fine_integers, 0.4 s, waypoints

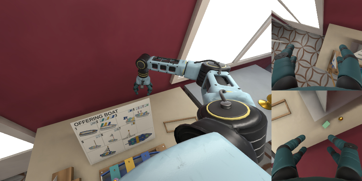R 457 -353 209, -8 2 -100, 68 73 -4, 57, tips 19 -37 131, 19 37 131, -19 37 131, -19 -37 131. L 401 449 496, 44 13 -89, 3 -99 -13, 112, tips 19 66 131, 19 -66 131, -19 -66 131, -19 66 131. Base. Camera 116 -45 757, 52 -38 -76, -59 -81 0
45686,-35304,20933,-11186,-28422,130,5713,1898,-3673,13100,1857,3659,13108,-1857,3688,13093,-1857,-3687,13115,40120,44881,49617,-29238,10,-6842,11170,1857,6611,13104,1857,-6607,13105,-1857,-6608,13104,-1857,6612,13102,0,0,0

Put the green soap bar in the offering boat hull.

48704,-30330,12204,-2182,-31049,-182,5743,1898,-3694,13101,1857,3739,13101,-1857,3666,13064,-1857,-3722,13117,40134,44894,49603,-29241,11,-6844,11170,1857,6611,13104,1857,-6607,13105,-1857,-6608,13104,-1857,6614,13101,7,-4,-1
